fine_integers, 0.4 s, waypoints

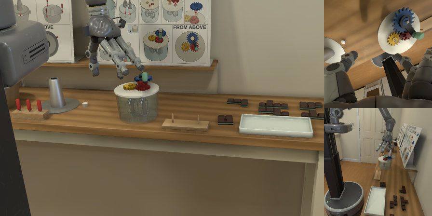R 576 -98 158, -8 -9 -99, -60 -79 12, 104, tips 0 -70 176, 30 125 157, 0 58 178, -30 124 157. Camera -629 -432 523, 92 13 -38, 12 -99 -5
57571,-9820,15809,28725,-9724,-795,10399,0,-6969,17617,3034,12460,15713,0,5760,17785,-3034,12449,15716

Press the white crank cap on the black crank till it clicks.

60643,-2853,10723,25812,-15580,687,7369,0,-5598,17619,3034,12489,15687,0,3815,16550,-3034,12441,15724
